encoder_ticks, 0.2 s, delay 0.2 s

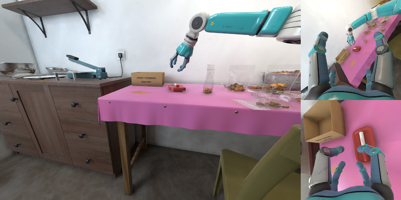R joints 58 86 -33 94 -107 71 37, 591 -509 144, 60 -11 -79, -77 19 -61, 47, tips 0 -30 123, 30 0 123, 0 30 123, -30 0 123. L joints 72 41 -24 140 62 -53 130, 341 -17 322, 25 -97 -7, -97 -25 5, 126, tips 0 73 123, 73 0 123, 0 -73 123, -73 0 123. Torso joints 251. Camera 159 -50 131, 80 -51 -30, -54 -84 0
2708,3031,1668,3115,832,2859,2473,47,0,-30,123,30,0,123,0,30,123,-30,0,123,2866,2516,1774,3645,2759,1444,3525,126,0,73,123,73,0,123,0,-73,123,-73,0,123,251

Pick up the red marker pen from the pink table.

2783,2973,1541,3160,610,2998,2365,48,0,-31,123,30,0,123,0,30,123,-30,0,123,2866,2516,1774,3645,2759,1444,3525,126,0,73,123,73,0,123,0,-73,123,-73,0,123,251
